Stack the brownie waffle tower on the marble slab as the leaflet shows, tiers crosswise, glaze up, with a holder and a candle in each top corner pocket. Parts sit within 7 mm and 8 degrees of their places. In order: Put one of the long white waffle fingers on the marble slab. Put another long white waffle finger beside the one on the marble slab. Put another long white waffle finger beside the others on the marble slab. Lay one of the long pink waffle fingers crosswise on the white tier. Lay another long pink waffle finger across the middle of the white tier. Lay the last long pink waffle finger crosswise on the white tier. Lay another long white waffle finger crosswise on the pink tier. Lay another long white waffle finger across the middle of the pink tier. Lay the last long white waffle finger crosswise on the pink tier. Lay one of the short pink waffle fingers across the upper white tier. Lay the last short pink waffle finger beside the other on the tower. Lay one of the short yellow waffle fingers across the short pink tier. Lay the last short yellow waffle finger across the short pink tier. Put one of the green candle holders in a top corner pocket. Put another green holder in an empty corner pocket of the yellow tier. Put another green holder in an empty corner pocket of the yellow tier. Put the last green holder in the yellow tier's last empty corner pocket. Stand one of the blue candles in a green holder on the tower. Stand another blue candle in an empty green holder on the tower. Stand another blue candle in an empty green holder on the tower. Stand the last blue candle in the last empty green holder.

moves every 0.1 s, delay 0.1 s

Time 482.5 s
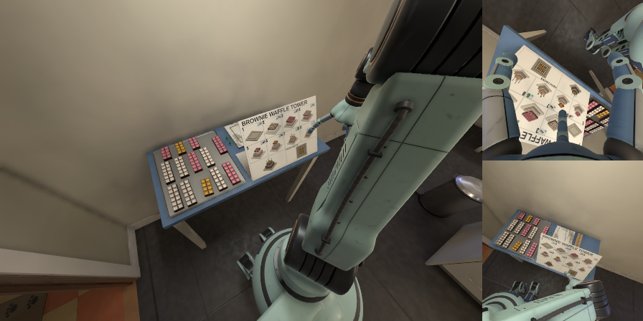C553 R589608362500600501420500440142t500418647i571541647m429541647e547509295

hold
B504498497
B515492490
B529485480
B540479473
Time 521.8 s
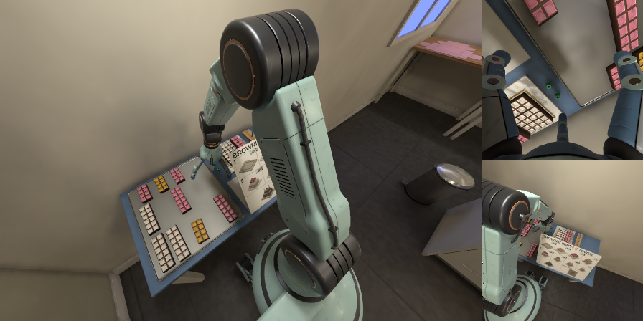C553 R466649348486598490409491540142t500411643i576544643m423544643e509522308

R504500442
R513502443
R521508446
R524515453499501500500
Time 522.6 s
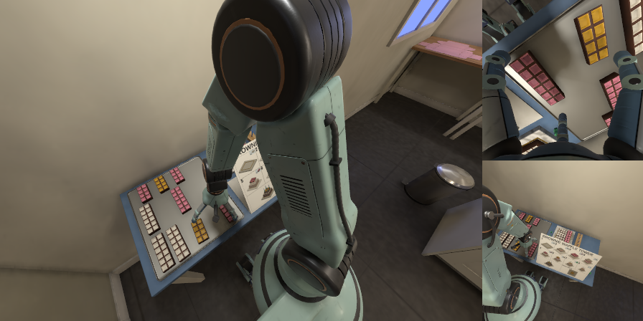C553 R475658308485598490409491541142t500411643i576544643m423544643e510516295

hold
hold
R500505501500499500500
R500511501
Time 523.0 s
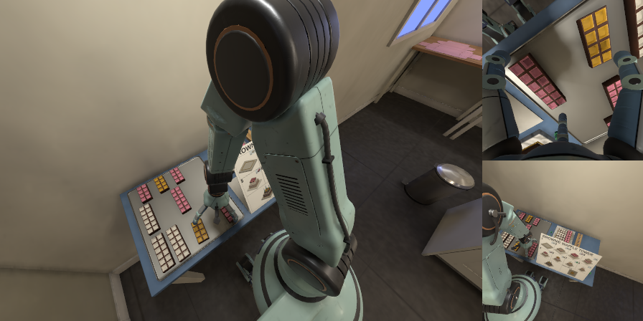C553 R475659307486598489409491541142t500411643i576544643m423544643e509516296

R500513500
R500512500
R500510500
R500506500
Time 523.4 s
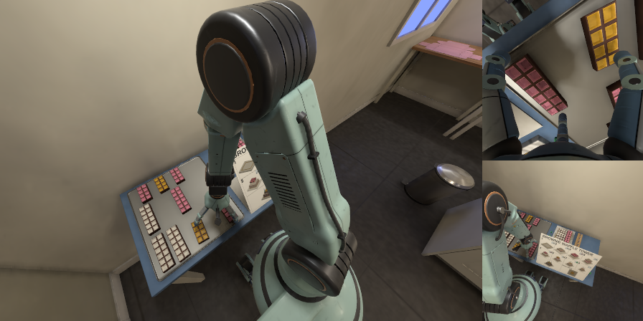C553 R475665308486598489409491540142t500411643i576544643m423544643e505520300

R500503500
hold
hold
Rt500507504i496498503m506497503
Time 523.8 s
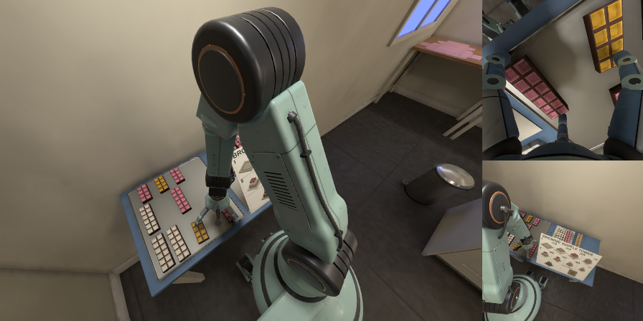C553 R475666308486598489409491540142t500411643i576544643m423544643e503521301

Ri491495504
Ri496498503m505497503
Rt500498499i496498501m499500500
Rt500500499i497498501m501498501
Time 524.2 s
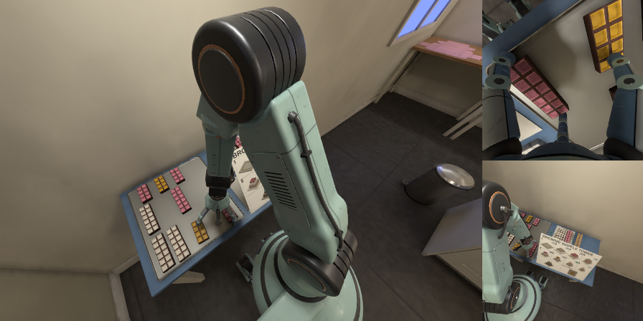C553 R475666308486598489409491540142t500416646i571541646m427543645e503521301

hold
Rt500502501i497498501m504497502
Rt500504502i496498500m505497502
hold
Ri498499500
Rm502497501
R499498500
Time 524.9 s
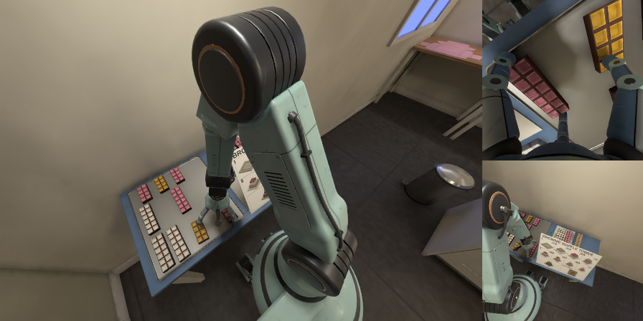C553 R475666308486598489409491540142t500417646i564537647m429542646e503521301

R499487500t500502501m502497502
R498474503
R491464515
R482463530
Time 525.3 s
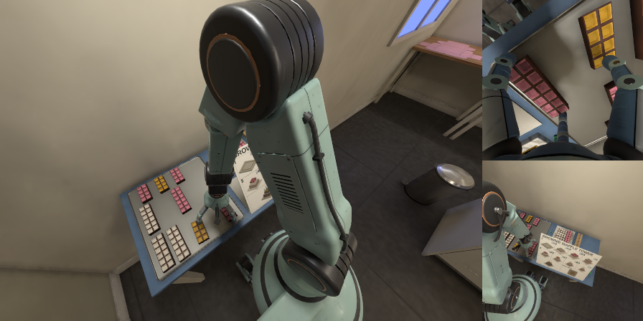C553 R475660308485598489409491540142t500417646i564537647m429542646e508517297

R478474545
R478487554
R485495559
R494499561
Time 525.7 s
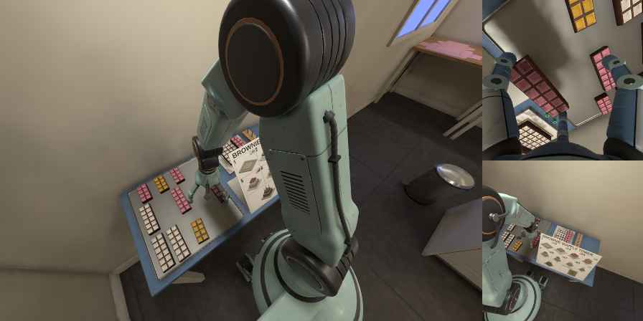C553 R466649326486598489409491540142t500417646i564537647m429541647e511516298

R506501561
R516501558
R522500558
R525500558
